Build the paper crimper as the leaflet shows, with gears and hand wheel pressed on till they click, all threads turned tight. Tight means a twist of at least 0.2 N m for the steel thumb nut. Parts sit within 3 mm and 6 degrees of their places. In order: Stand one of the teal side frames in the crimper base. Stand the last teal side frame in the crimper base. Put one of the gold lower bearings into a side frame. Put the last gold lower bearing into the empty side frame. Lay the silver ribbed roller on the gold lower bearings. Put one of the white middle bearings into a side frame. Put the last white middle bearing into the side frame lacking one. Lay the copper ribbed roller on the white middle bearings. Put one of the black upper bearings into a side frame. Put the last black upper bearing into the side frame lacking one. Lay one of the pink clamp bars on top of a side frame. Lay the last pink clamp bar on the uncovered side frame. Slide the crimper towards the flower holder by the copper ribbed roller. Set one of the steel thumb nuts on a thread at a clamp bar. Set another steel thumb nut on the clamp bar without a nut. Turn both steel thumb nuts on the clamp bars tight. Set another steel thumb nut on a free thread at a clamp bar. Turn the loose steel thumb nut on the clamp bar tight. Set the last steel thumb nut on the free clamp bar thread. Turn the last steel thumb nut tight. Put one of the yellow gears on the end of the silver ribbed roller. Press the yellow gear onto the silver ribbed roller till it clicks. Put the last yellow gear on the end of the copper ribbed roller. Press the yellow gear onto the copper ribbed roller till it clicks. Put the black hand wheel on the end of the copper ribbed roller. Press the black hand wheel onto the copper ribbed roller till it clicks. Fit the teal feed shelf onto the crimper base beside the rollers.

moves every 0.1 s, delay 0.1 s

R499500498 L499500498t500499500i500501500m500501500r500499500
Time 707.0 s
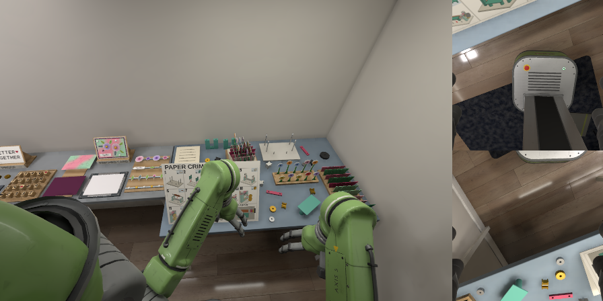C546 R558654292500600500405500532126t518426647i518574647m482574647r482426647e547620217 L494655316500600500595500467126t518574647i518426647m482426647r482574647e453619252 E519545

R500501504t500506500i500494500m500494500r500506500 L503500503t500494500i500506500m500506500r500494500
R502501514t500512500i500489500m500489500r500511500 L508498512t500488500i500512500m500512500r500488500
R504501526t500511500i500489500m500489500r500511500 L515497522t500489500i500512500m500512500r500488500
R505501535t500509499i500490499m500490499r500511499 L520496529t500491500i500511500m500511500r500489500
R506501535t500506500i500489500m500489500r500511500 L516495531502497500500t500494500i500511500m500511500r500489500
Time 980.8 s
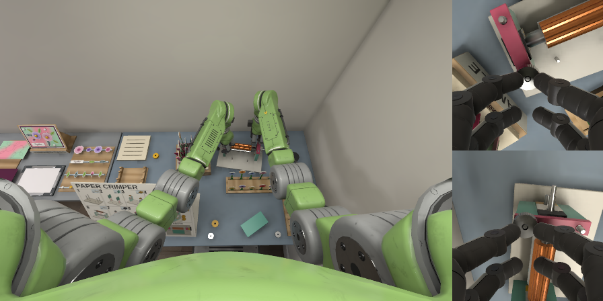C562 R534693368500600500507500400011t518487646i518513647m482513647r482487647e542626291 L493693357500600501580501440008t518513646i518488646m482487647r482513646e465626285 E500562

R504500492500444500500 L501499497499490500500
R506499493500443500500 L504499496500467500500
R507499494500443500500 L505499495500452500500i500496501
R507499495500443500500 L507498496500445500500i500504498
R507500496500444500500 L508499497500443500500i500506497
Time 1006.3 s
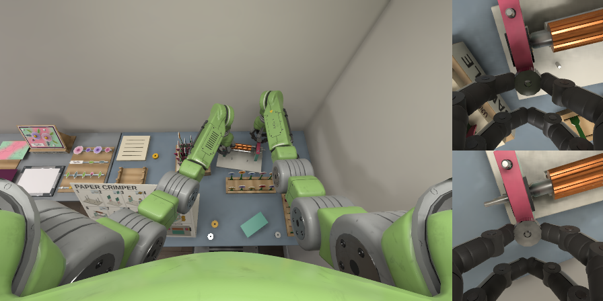C562 R541697372500600500411500546016t518484646i518517646m482504646r482495645e544627294 L493697355500600500589500454016t519516645i518484645m482496645r482505645e464628283 E500562

R502498497500519500500 L497498500501519500500
R501498497500517500500 L497498501501517500500
R499499499500498500500 L500499499500498500500
hold
hold
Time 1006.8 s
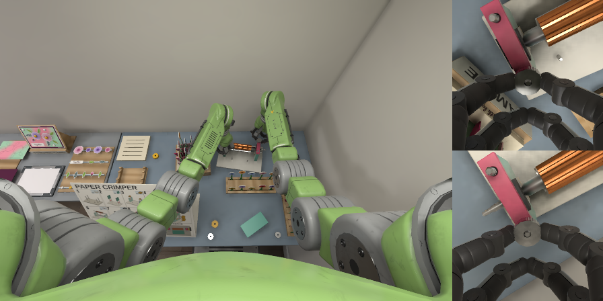C562 R541697372500600500417500556016t517484646i518516646m482504646r482495645e545627294 L493697356500600500582500443016t519516645i518484645m482496645r482505645e464628284 E500562

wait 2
Rt501526487i500464480m500465475r500534477 Lt499476488i500535481m500533477r500466477
Rt500510496i500485494m500485492r500514493 Lt500490496i500515494m500514493r500486493
Rt500499500i500500501m500500501r500500501 Lt500501500i500500501m500500501r500500501
Rt500499500i500501500m500501500r500499500 Lt500501500i500499500m500499500r500501500
Rt500499500i500501500m500501500r500499500 Lt500501500i500499500m500499500r500501500
Rt500499500i500502500m500501499r500499499 Lt500501500i500499500m500499499r500501499
Rt500496499i500505499m500505499r500495499 Lt500505500i500496500m500495500r500505500
Rt501490500i500510500m500515500r500485500 Lt500510500i500491500m500485500r500514500
Ri500507500m500517500 Lt499508500m500484500r500515500
Rt501496501i500503501r500489501 Lt499503501i500496501m500488501
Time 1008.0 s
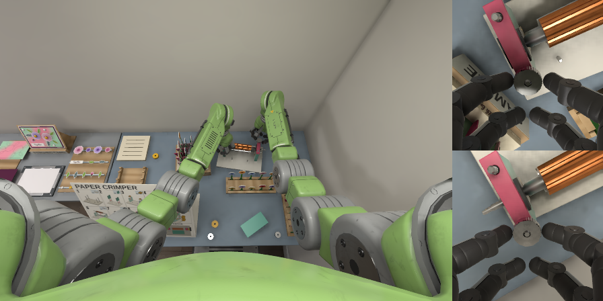C562 R541697372500600500417500556034t518475646i518525646m482514646r482484646e545627295 L493697356500600500583500443033t519525646i518476646m482485646r482515646e464628284 E500562

Rt500502500i500498500m500507500r500494500 Lt500498501i500501501m500494501
Ri500498500 Lm500497501r500503501
Lt500498500i500502500
Lm500499500
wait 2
R499496499501493500500 L500497498500493500500
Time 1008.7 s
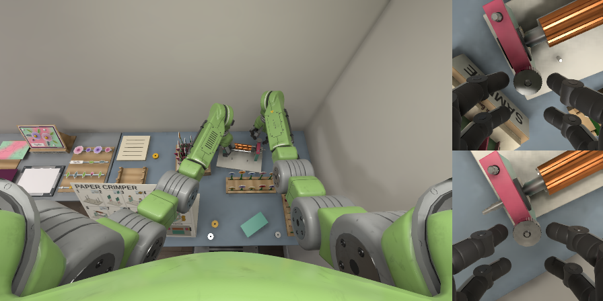C562 R541697372500600500417500556034t518475646i518525647m482524646r482475646e545627295 L493697356500600500582500443033t518525647i518475647m482476647r482524647e464628284 E500562

R498495500501487500500 L501496498500487500500
R497497500500485500500 L502497498501484500500
R497499500500484499500 L502499498501484500500
R497499500500484499500 L502500498500484500500
R497499499500486500500 L502499499500486500500
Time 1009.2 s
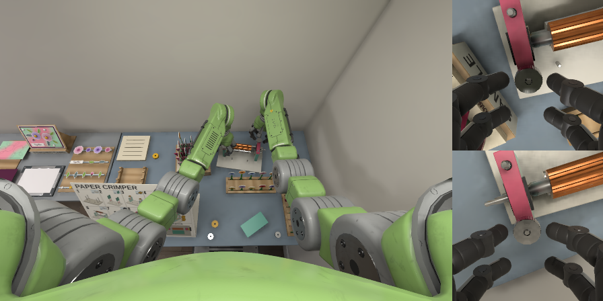C562 R540696372500600500406500535034t518475646i518525647m482524646r482475646e544627295 L494696355500600500594500465033t518525647i518475647m482476647r482524647e465629283 E500562

R498499499500491500500 L501499499500491500500
hold
R500499499
hold
hold
hold
